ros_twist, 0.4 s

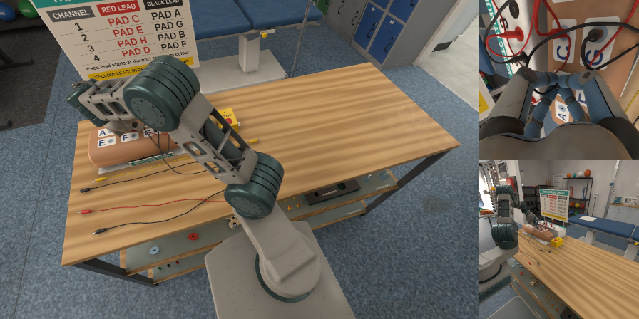R 657 339 938, 52 -1 -85, -59 71 -37, 7, tips 0 -15 156, 10 0 154, 0 11 155, -16 0 156. Base. Head -18 56. Camera 8 141 1525, 53 -17 -83, -31 -95 0

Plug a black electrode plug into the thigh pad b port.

twist: {linear: {x: 0.001, y: 0.000, z: -0.002}, angular: {x: 0.00, y: 0.00, z: 0.00}}
gripper: {position: 0.023}
thumb: {thumb_x: 0.000, thumb_y: -0.051, thumb_z: 0.016}
index: {index_x: 0.067, index_y: 0.000, index_z: 0.025}
middle: {middle_x: 0.000, middle_y: 0.070, middle_z: 0.028}
ring: {ring_x: -0.064, ring_y: 0.000, ring_z: 0.028}
cmd_vel: {linear: {x: 0.000, y: 0.000}, angular: {z: 0.000}}
head: {pan: 0.00, tilt: 0.00}
